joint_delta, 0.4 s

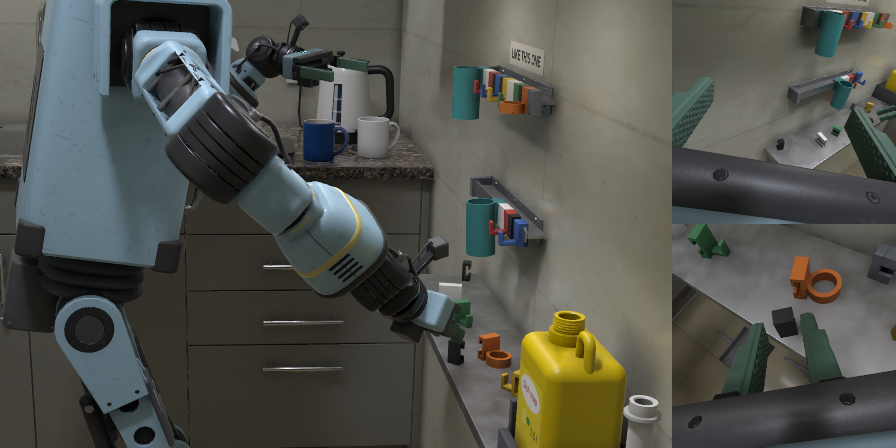R joints 8 82 -40 108 7 2 -124, 402 -398 60, 69 42 -59, 52 -86 0, 28. L joints 21 39 13 121 -82 58 -40, 456 264 370, 59 -80 -7, -80 -59 -9, 110. Torso joints 502. Base. Camera -166 -1626 572, 30 92 -25, 95 -30 2

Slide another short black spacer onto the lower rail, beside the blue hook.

R544487455489491497504500 B500500500
